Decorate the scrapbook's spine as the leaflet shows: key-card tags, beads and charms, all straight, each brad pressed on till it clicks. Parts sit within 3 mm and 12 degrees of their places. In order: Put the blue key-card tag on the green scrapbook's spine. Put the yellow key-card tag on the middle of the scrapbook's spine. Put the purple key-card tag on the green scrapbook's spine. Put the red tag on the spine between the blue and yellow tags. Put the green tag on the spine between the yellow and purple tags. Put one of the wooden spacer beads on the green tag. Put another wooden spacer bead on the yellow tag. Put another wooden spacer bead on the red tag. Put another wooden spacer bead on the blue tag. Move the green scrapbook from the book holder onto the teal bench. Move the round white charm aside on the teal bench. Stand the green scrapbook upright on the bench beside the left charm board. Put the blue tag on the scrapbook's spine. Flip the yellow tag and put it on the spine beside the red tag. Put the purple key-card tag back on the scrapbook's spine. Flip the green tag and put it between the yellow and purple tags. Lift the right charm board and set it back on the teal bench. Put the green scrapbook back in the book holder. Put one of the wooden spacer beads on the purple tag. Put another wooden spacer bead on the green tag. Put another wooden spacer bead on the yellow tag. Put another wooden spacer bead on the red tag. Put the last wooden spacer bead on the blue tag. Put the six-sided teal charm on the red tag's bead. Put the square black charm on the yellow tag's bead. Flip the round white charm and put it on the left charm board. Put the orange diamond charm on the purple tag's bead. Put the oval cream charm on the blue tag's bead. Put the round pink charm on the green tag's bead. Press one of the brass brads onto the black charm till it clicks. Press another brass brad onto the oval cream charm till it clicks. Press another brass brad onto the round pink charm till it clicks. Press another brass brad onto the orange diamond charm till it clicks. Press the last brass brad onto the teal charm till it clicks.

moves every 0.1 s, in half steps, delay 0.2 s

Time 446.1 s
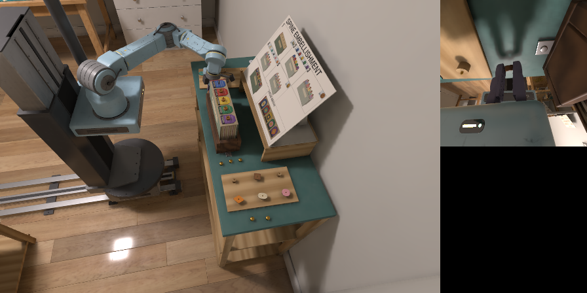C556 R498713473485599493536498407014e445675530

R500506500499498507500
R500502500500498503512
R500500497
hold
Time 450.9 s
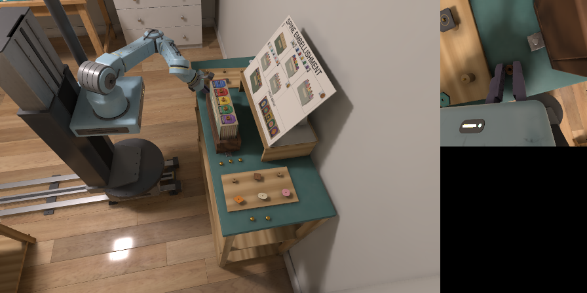C556 R498714472564577501502500400015e424690541

R504426490e524442495
R504410487e527434492
R506404484
R506402484e525424485
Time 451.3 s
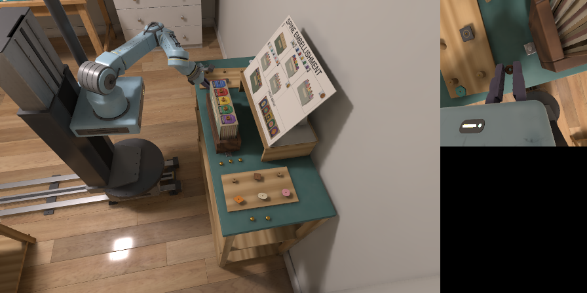C556 R498700470564577501502500400015e428681541

R506404481e526430480
R509402473e529424475
R512408463e534420466
R516430450e545436457
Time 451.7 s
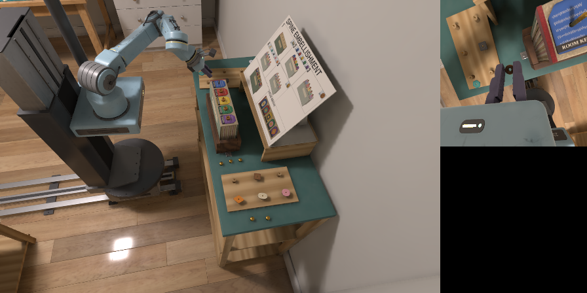C556 R499678466564577501502500400015e433665538

R518452435e554450449
R520480434e554468449
R517498443
R512510460
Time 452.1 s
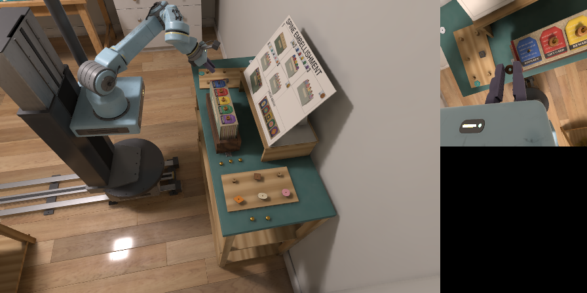C556 R503665454564577501502500400015e443650529

R506514478
R502510491
hold
hold
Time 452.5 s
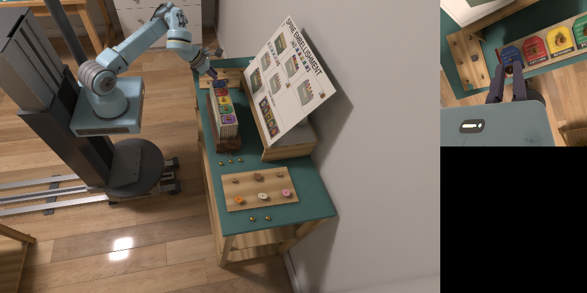C556 R505667447564577501502500400015e450648522

hold
Re494490500
Re483468504
Re473450503
Re470444500
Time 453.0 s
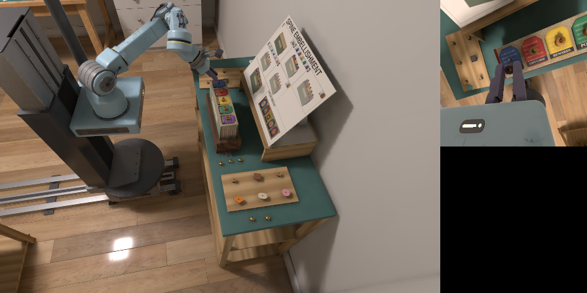C556 R505667446564577501502500400015e450648522

Re470444497
Re470442494
Re469442493
Re468442487
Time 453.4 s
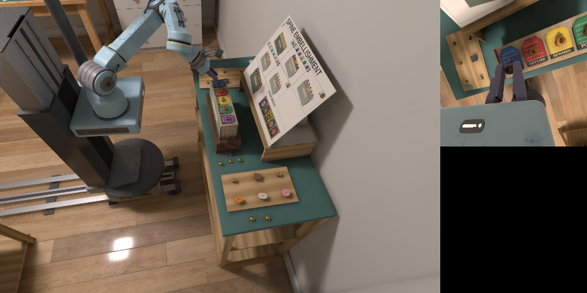C556 R505667447564577501502500400015e444636522

Re468440484
Re469440480
Re468440476
Re478460483
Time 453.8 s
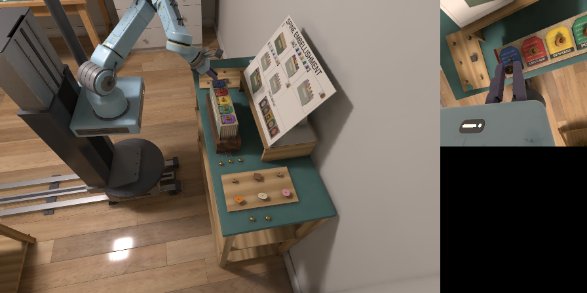C556 R505667447564577501502500400015e437623520

hold
hold
hold
R513500501
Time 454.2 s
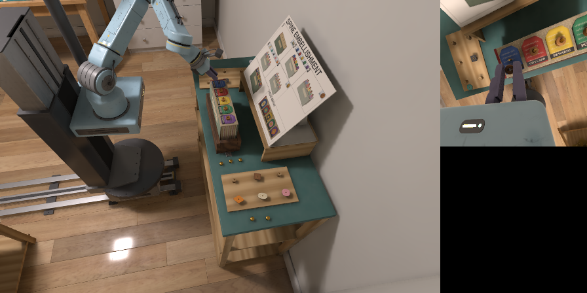C556 R505667447564577501502500400015e433615516

R524500500
R521504500
R513508501
R507510501
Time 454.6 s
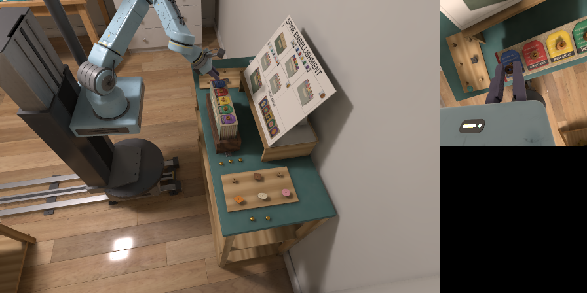C556 R508667447564577501502500400015e434615516

R501512501
R497516500
R499520499
R501520499
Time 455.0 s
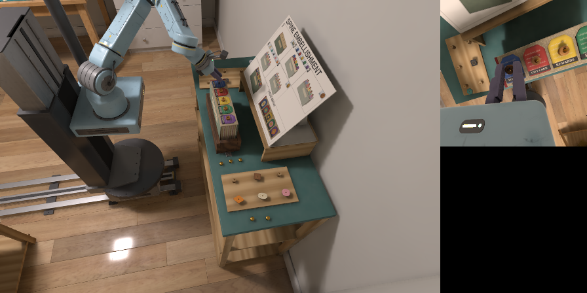C556 R510669447564577501502500400015e436616516

R500518500
R500512500
hold
hold
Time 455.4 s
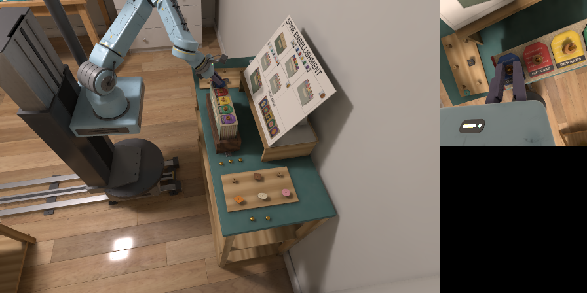C556 R510673447564577501502500400015e437618516

hold
R500500500500500500510
R500500500500500500507
hold
hold
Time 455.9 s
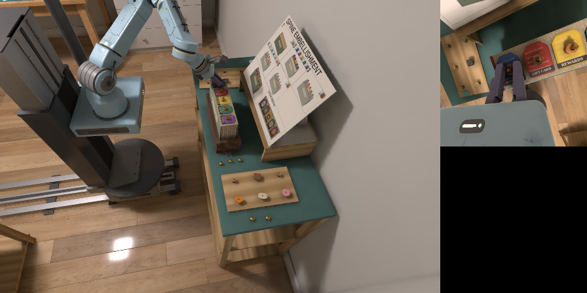C556 R510674447564577501502500400016e437618516

R499490499
R498474496
R493462510500502503500e479488505
R483462536500504506500e456492525
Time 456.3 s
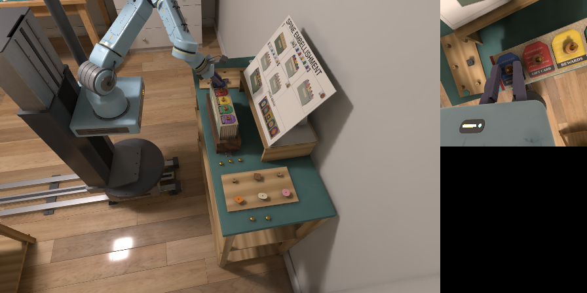C556 R509673447564577501502500400022e437618516

R470470565500506508517e434500543
R460486583502508510500e420510555
R453498596502508513500e413520559
R453504598502510513500e412524555
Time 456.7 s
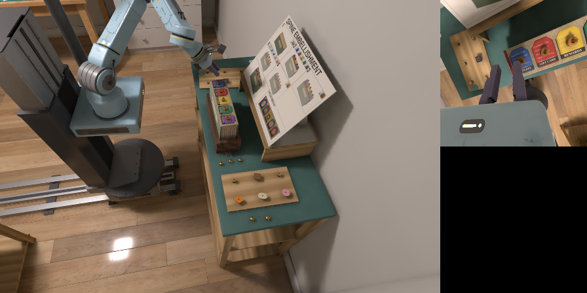C556 R506665454561579500499500400025e428616521

R456512593502512513500e419528548
R456524593502512515500e425532543
R457540588501510517500e435536538
R461558581502510515500e445540534
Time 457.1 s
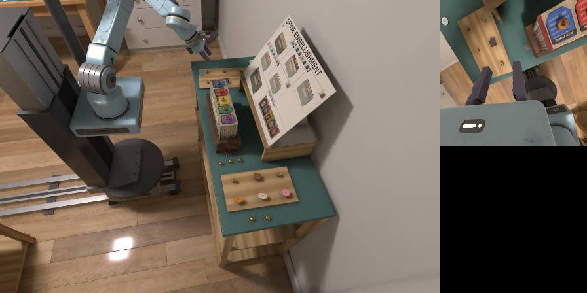C556 R496666475554584497491501400039e409621533

R466574569502512515500e457542529
R471586558502512515500e471546525
R475592551502510513500e480546522
R479590543502508510500e484544521
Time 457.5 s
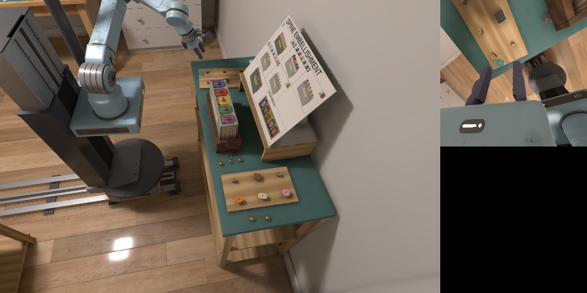C556 R487678492543590493483501401039e397630540

R481582539502506510500e488542519
R483570530502504507500
R488552522502502504500
R491536516
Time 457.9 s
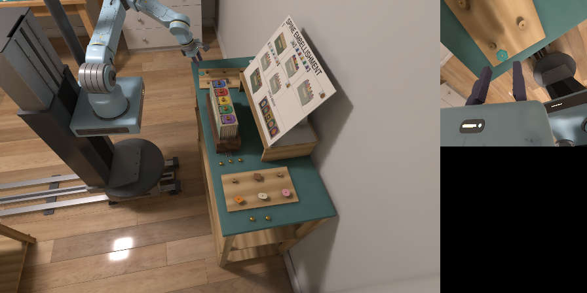C556 R482698503534594492476500403039e393640545

R496520510
hold
R500502500
R500500500
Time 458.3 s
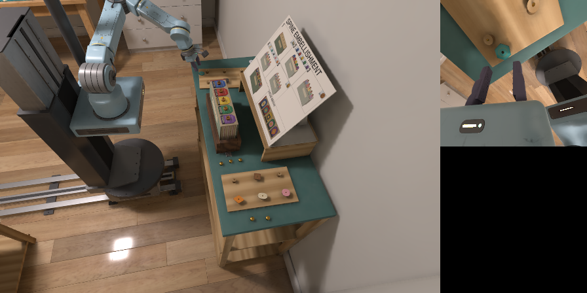C556 R480706506533594492475500403039e392644546

hold
R508506497500498500500
R521520495500496500500
R528530496500496500500
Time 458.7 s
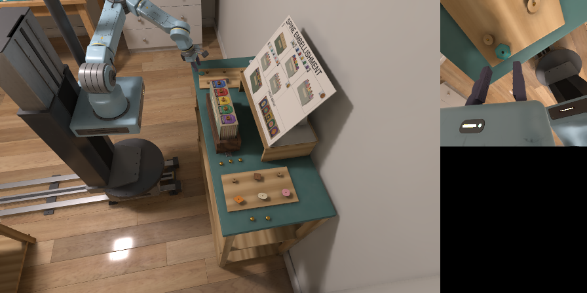C556 R480706506533594492475500403039e392644546

R524530498e526526505
R514524499500498500500
R507514504
R503504506
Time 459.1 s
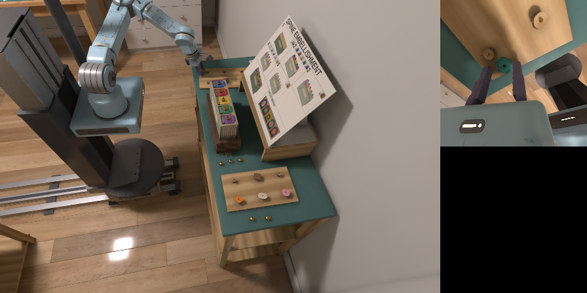C556 R486712505533594493478500403039e398648547

hold
hold
R499500501500500500485
hold
hold
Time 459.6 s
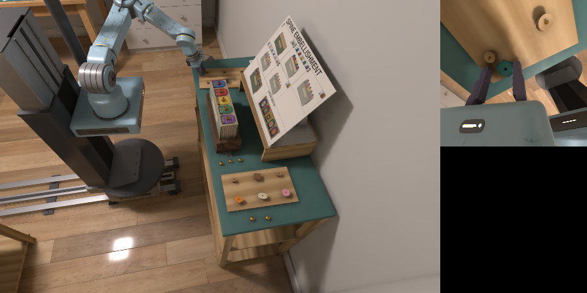C556 R486714506533594493478500402039e398649547

hold
R500492500500500500495
R500478500
R500462500
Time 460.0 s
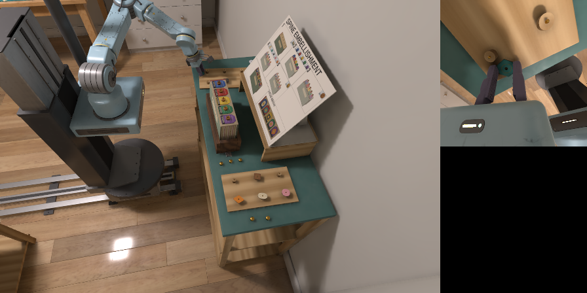C556 R486714506533594493478500402027e398649547

R501450499
R501444499e490470493
R500446500e490474493
R500464500e494482495
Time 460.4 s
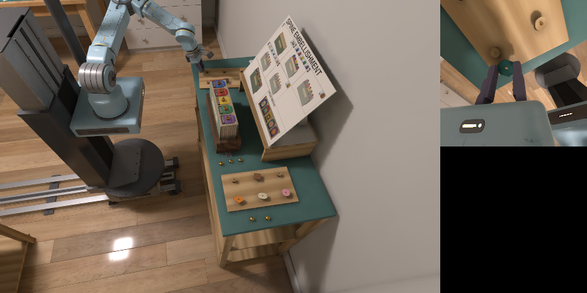C556 R486706506533594493478500402027e397644546

hold
R501502501
hold
hold
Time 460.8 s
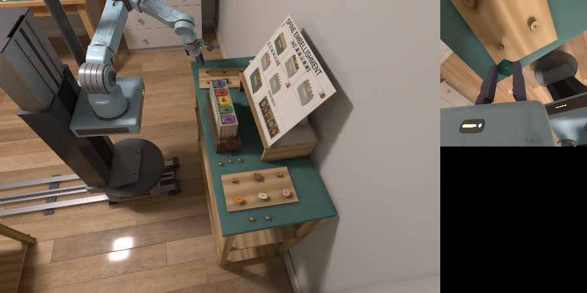C556 R486698506533594493478500402027e396640545

hold
R501486493
R504468484
R507450471
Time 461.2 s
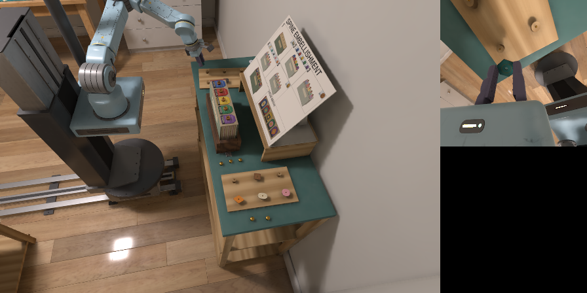C556 R486698506533594493478500402027e396640545

R512436460500502500500
R515428448e526458478
R516424444500504500500e530460476
R518426435
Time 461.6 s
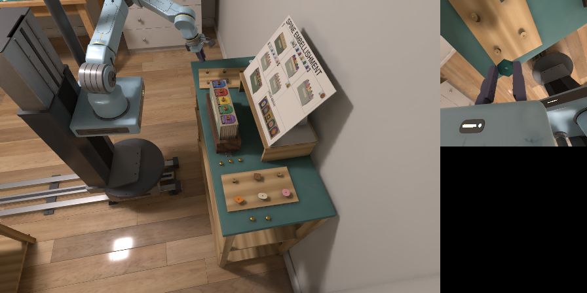C556 R488686499533594493477500403027e399633541

R521432427500504500500
R523446415500506500500
R524460411500506500500e559470462
R527472405e568480462
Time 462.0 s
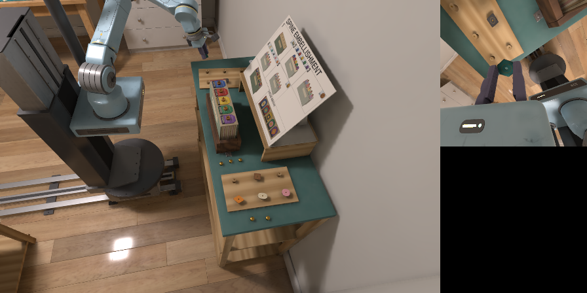C556 R492671484533594492475501403027e406623535

R528482404499504499500
R528492404497506500500
R528498401499506501500
R525502404
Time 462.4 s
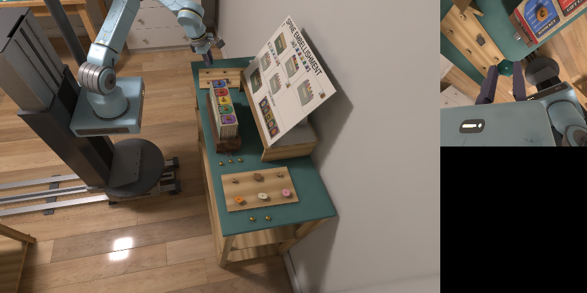C556 R498665463533594490471500404027e420618526

R524502411501502499500e566494449
R522504423
R518508438500502500500
R511508458
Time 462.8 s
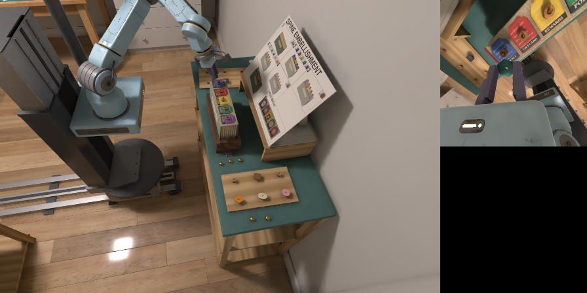C556 R504666443532594490469500405027e435615514

R507512474
R502508489
hold
hold
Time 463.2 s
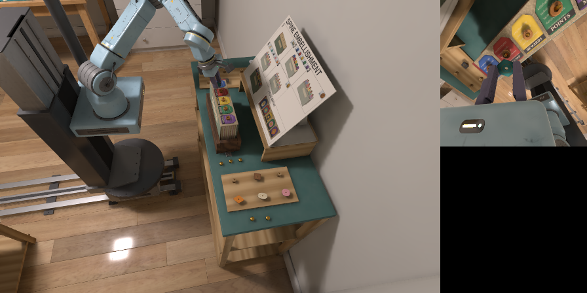C556 R506668435532594490468500405027e443615507

hold
R514500497
R525500493
R522504493
R513508495
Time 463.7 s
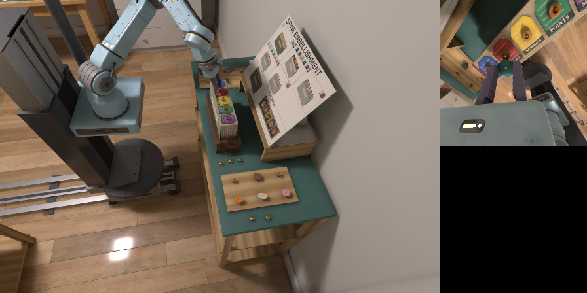C556 R507668435532594490468500405027e444615507

R504510498
R501512499
R500514500
R500516500
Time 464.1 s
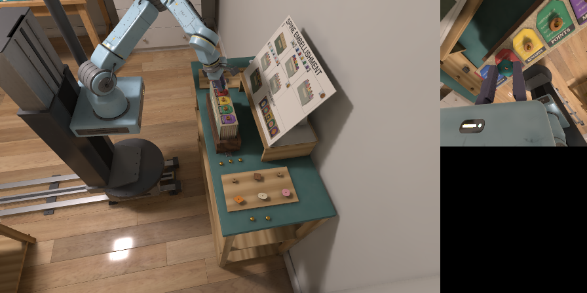C556 R510669433532594490468500405027e446616505

R500512500
hold
hold
R500500500500500500510
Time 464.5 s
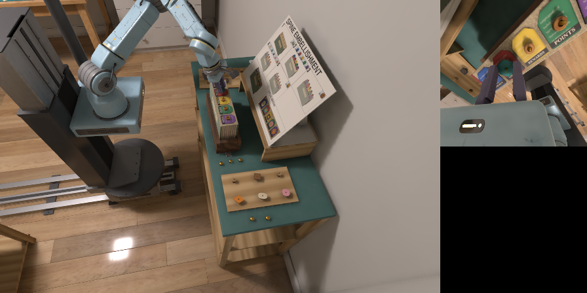C556 R510672433532594490468500405027e447617505

R500500500500500500507
hold
hold
R500498500
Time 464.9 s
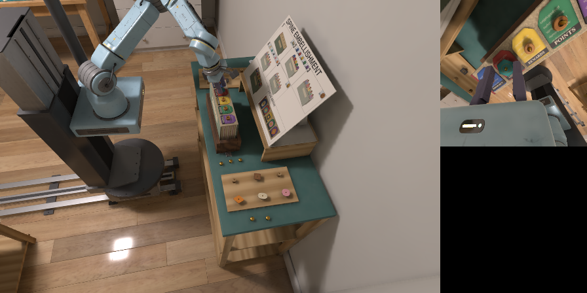C556 R510672433532594490468500405037e447617505

R500484497
R499470499e493492499
R498462517500496497500
R501462544498492493503
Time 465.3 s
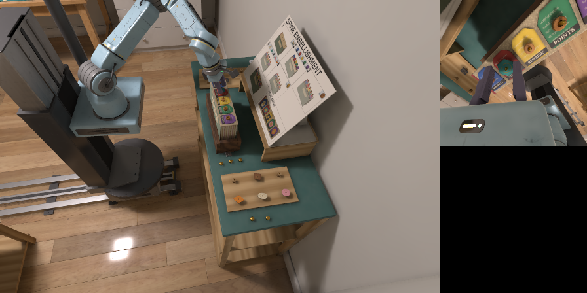C556 R510671433532594490468500405034e447617505

R502474572498490490503
R506490592498488490500
R506500600498484487500e446514556
R506506597499484486500e447520558
